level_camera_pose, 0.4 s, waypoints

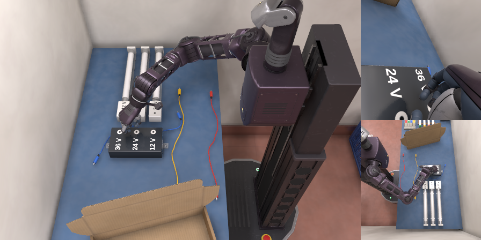R -198 1134 773, 1 100 1, -75 1 -66, 8, tips 15 25 91, 15 54 92, 5 36 62, -8 34 56, -18 33 50. Base. Camera 1211, -1 81 58, 100 1 0
R451784443501600501425501434008t500500500i500500500m500500500r500500500l500500500 B500500500

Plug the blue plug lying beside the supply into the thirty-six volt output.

R433784438509597476406500467008r500501500
